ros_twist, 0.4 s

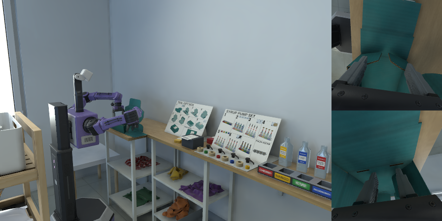R 445 -78 30, 1 57 -82, -100 1 0, 40. L 461 148 83, 0 -6 -100, 100 -2 0, 83. Base. Camera -615 -1943 602, 60 77 -19, 79 -62 0

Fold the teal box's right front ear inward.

right_twist: {linear: {x: 0.034, y: -0.165, z: 0.002}, angular: {x: -0.01, y: 0.00, z: -0.01}}
right_gripper: {position: 0.058}
left_twist: {linear: {x: 0.000, y: 0.000, z: 0.000}, angular: {x: 0.00, y: 0.00, z: 0.00}}
left_gripper: {position: 0.084}
cmd_vel: {linear: {x: 0.000, y: 0.000}, angular: {z: 0.000}}
